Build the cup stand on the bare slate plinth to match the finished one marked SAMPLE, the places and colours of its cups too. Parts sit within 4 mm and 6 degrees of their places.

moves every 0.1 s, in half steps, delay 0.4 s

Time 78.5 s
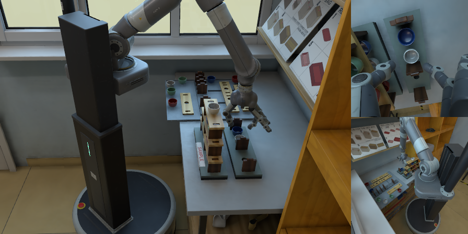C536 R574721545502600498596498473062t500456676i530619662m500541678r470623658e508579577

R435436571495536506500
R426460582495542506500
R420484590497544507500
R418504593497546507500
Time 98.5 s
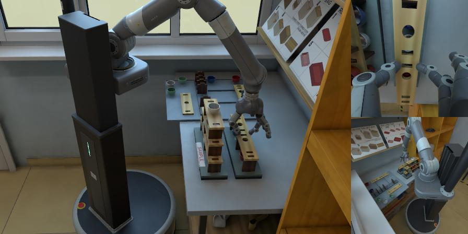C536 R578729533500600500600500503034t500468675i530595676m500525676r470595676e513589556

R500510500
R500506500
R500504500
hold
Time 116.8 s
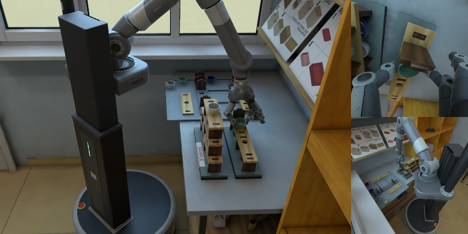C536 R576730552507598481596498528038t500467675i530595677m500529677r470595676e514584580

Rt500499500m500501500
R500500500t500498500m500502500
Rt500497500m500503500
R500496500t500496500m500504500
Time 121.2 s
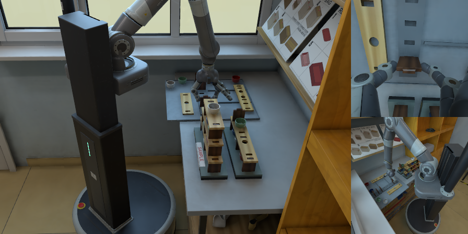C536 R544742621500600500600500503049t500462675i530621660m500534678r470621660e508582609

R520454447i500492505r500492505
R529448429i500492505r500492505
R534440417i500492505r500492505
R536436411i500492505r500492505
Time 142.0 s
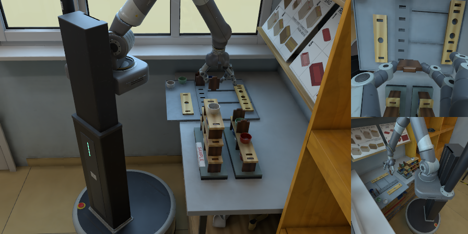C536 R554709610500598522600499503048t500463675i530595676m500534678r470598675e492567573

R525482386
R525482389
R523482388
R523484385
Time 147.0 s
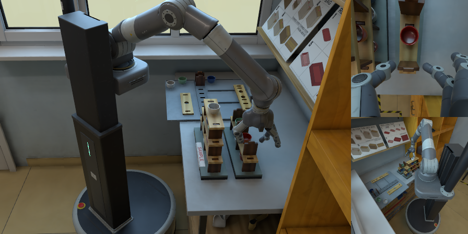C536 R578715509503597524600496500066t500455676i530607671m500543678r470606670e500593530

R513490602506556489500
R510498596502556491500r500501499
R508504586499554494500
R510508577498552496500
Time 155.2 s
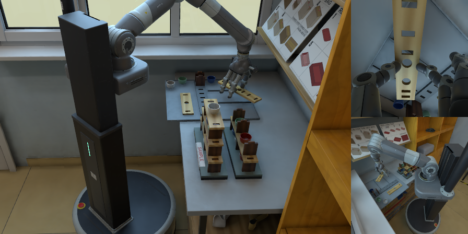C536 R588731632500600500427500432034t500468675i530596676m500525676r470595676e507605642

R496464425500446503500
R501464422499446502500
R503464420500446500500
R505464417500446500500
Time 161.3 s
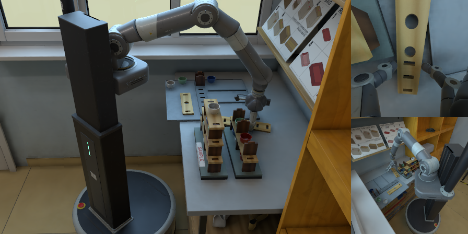C536 R598753581499600508524492597053t500461676i530625657m500537678r470625657e531612572

Rt500526491i500492506m500464485r500492507
R498502499i500492506m500465486r500492506
R498500499i500492506r500492506
R498498499i500492505r500494504
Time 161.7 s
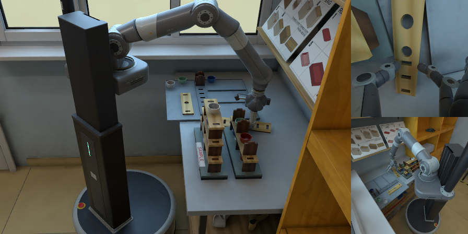C536 R598752582499600508524492597037t500467675i530619662m500527676r470619662e531612572

Ri500492505r500494504
R500496497i500492505r500497502
Ri500492504r500497502
R498494499
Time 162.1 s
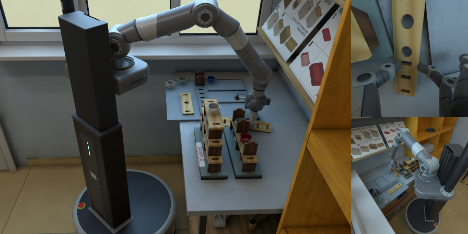C536 R598752582499600508524492597037t500467675i530610669m500527676r470610669e531612572

hold
R500494497i500495502
R501494498
hold
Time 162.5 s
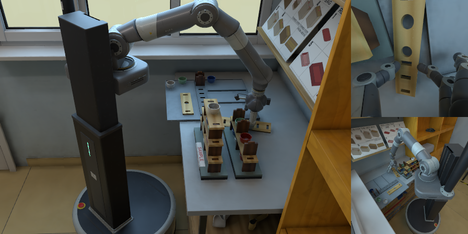C536 R598752582499600509524492597037t500467675i530600674m500527676r470606671e530611572

hold
hold
R501482506500498500500
R499466517500494500500
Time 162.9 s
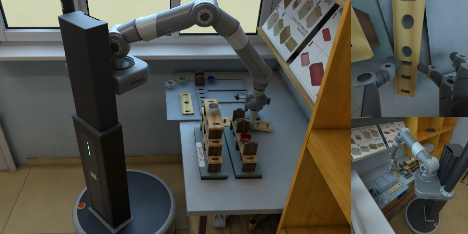C536 R598751582499600509524492597037t500467675i530595676m500527676r470606672e530611572

R499462540496490499500
R498466563494486498500
R501472585494480498500
R499480594491476498500
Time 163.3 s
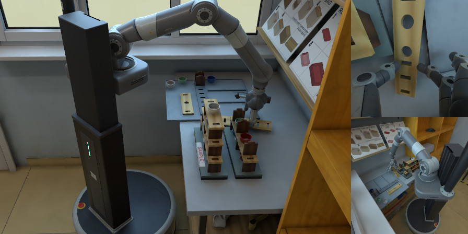C536 R598748583499600509522492597037t500467675i530595676m500527676r470606672e529608572

R499488591493478497500
R497496580494482498500
R499500558496486499500
R500502541497490497500
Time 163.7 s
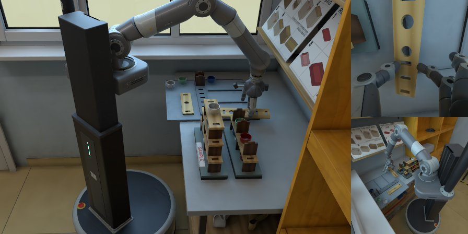C536 R598741600500600503508497600037t500467675i530595676m500527676r470606672e528603584

R498502522
hold
R500498500
Rt500527490m500467487
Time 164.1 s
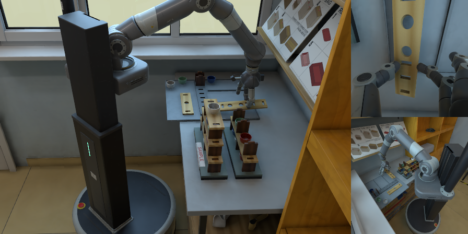C536 R597741614502600500496500600037t500467675i530595676m500527676r470606672e527604594

R500500500
R500510500
R500522500
R500528500
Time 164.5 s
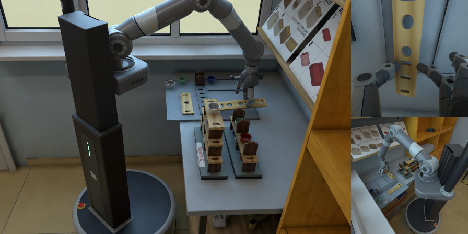C536 R597741615502600500496500600037t500467675i530595676m500527676r470606672e527604595

R500528500
R500524500
R500518500
R500514500
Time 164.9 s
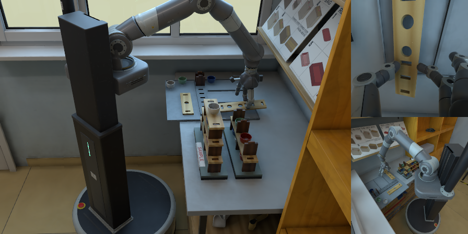C536 R597745615502600500496500600037t500467675i530595676m500527676r470606672e529607595

R499512502
hold
hold
R500502500t500514496m500482495
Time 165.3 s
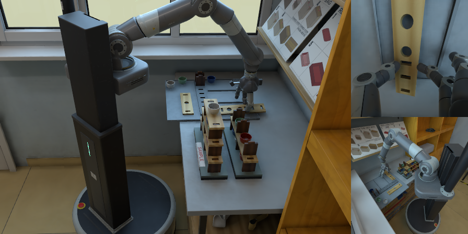C536 R597750615502600500496500600037t500467675i530595676m500527676r470606672e530610595

R500500500t500501500m500499500
Rt500498500m500501500
R500498500t500497500m500502500
R500486500502504501500t500496500m500503500
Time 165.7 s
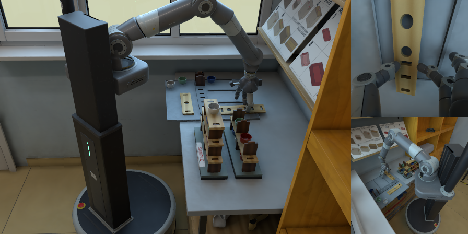C536 R597750615502600499496501600037t500467675i530595676m500527676r470606672e530610596

R500474500502510501500t500494500i500508496m500507500r500505496
R497472500500522500500i500517491m500508501r500510493
R496478499500536500500t500496500i500517491m500507501r500515489
R496484499500548500500i500516490r500513490
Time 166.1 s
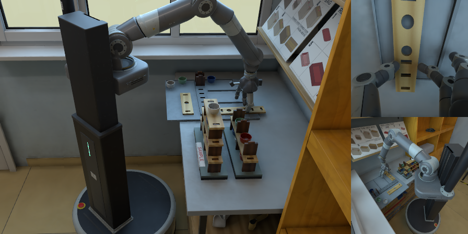C536 R597749615502600500498500600041t500465676i530595676m500529676r470606672e530609595

R494490498500554503500i500514489m500503501r500509492
R494494498500556503500i500511491r500505495
R496498499500556500500i500508493
R496500499500556500500r500505496
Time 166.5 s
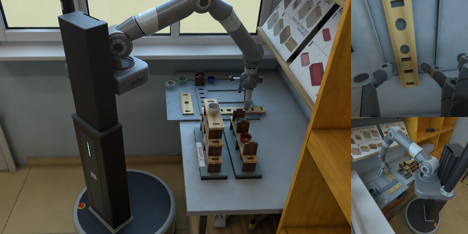C536 R597744615502600500524500597054t500460675i530612667m500537677r470619662e527605597

R494500498500556500500
R494500498500556500500i500501499
R494500498502556501500r500504496
R496502499502556501500
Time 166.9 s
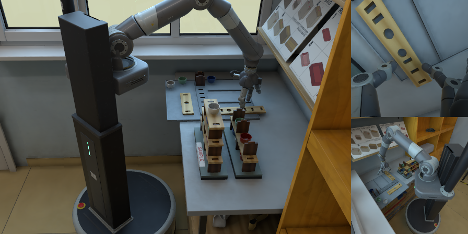C536 R596743614500600500563500577056t500460675i530623658m500539678r470619662e526604602

R494502498500554500500
R494500498500554500500r500504496
R494500498500556500500
R494502498502556501500
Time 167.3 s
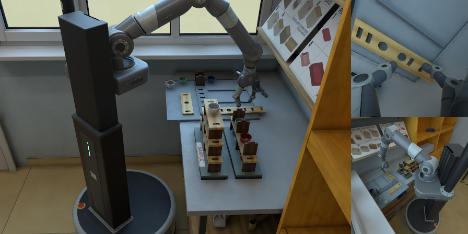C536 R594743614500600500591500542056t500460675i530624657m500539678r470622660e525604606

R494502501502556501500
R496500499500556500500
R494500498500556500500
R493500499500554500500
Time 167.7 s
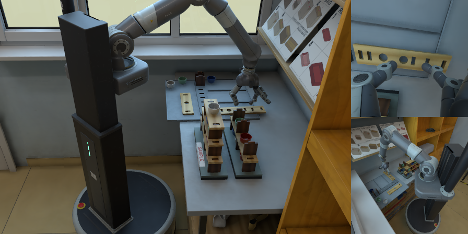C536 R593744613500600501600500500056t500460675i530624657m500539678r470621660e524604610

R494500498500554500500
R494500498500556500500
R494500498500556500500
R494500501501556498500
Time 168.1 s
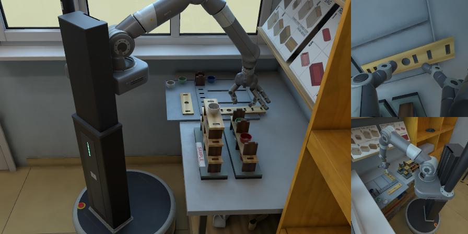C536 R592744613500600501590501457056t500460675i530624657m500539678r470621660e522604615

R496500499501556498500
R494502498500554500500
R494504498500554500500
R494506501500552500500
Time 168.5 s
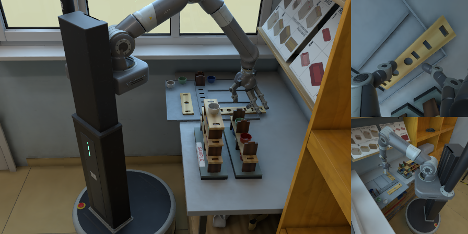C536 R591744613500600501563501422056t500460675i530624657m500539678r470621660e521605620

R496508499500546500500
R496508499498534499500
R498504499498524499500
R497502500500512500500
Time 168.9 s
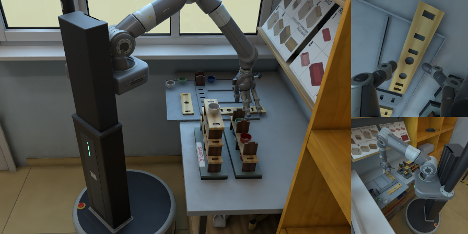C536 R589745613501600501525501403056t500460675i530624657m500539678r470621660e519606625

hold
hold
hold
R501510498498500499500
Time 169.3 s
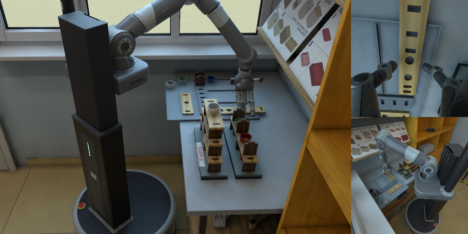C536 R589746612501600501505500400056t500460675i530624657m500539678r470621660e518608628

R501520498498502499500
R500522500
R500518500
R500516500
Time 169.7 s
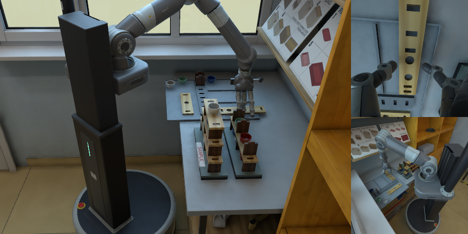C536 R589747612502600500505500400056t500460675i530624657m500539678r470621660e519608628

R500512500
hold
hold
Rt500504500m500496500r500503497
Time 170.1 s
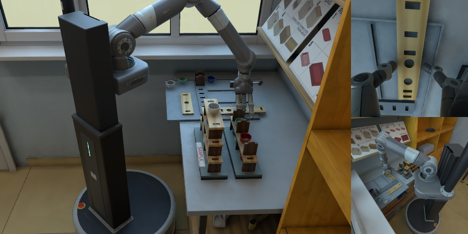C536 R589751612502600500504500400056t500460675i530624657m500539678r470621660e520611628

Rm500495500
Rt500504500
Rt500504500i500499501m500493499
Rt500504499i500497503r500502498
Rt500505499i500496504m500492498r500501499
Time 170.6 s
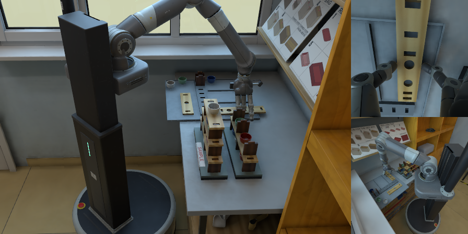C536 R589752612502600500504500400053t500461676i530624657m500537678r470621661e520612628

Ri500495504m500492498r500501499
R500498500t500505499i500495504r500501499
R500496500
R500496500
R500498500t500505500i500499501m500495500
Rt500504500i500499501m500494500
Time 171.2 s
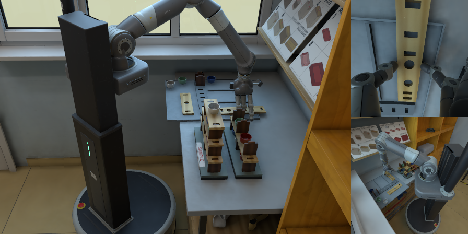C536 R589751612502600500504500400050t500462676i530620661m500535678r470618662e520612628

R500498500t500505499i500498501m500493499r500502498
Rt500506499i500497502m500491498
R500498500t500506499m500491498r500502498
Rt500507499i500498502m500491498r500503498
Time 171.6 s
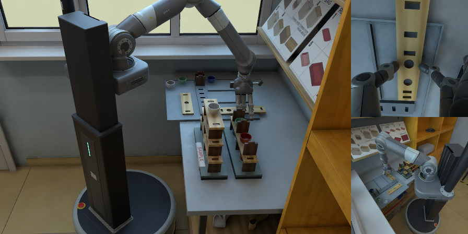C536 R589751612502600500504500400041t500466675i530618663m500530677r470617664e520611628

Rt500508499i500498502m500490498
Rt500508498i500497502m500489497r500503498
Rt500509498i500497502m500487496
R500496500i500497502m500486495r500499501
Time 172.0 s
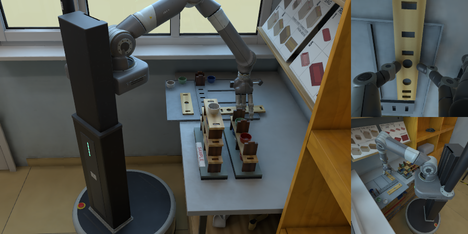C536 R589750612502600500504500400034t500469675i530615665m500526677r470615666e520611628

R494478501500498500500t500510497i500498501m500485495
R488454498500494500500t500511497i500498502m500484495r500499500
R480428497500488500500t500512496i500498501m500483494r500499501
R472410493500480500500t500513496i500497502m500482494
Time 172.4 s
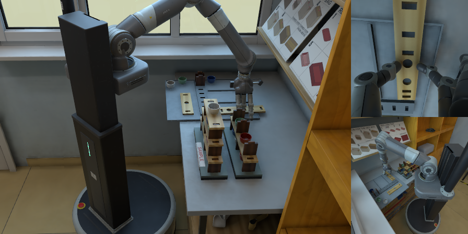C536 R589750612502600500504500400033t500470675i530612667m500526677r470617664e520611628

R465400482500468500500i500499501m500480493r500496503
R461398469499458502500t500514495i500498501m500479492r500498501
R469406447497452503500
R479418427499448504500t500516495i500499500m500477491r500502498
